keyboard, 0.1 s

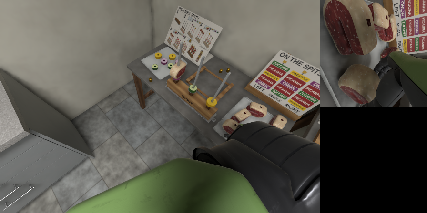R 501 757 194, 45 75 -48, 60 14 79, 70, tips 15 4 125, 21 90 125, 4 89 125, -12 90 121. Base. Camera 834, 0 87 50, 100 0 0

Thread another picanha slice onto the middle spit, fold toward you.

> f1
